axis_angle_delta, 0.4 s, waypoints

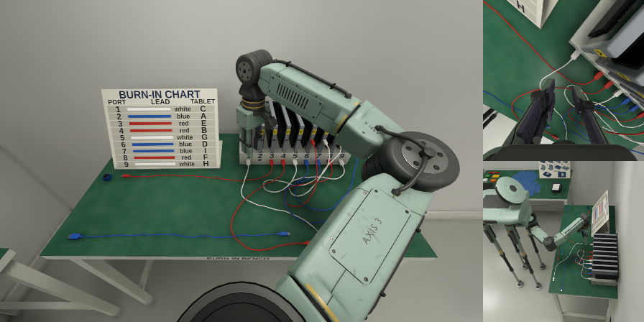R 724 -33 955, 0 -1 -100, 63 -77 1, 29. Base. Head 0 43. Camera 238 0 1352, 73 0 -69, 0 -100 0

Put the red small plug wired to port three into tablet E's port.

position: 0.0 14.7 -1.0; rotation: 0.04 0.02 1.00 15.8
base: 0.0 0.0 0.0
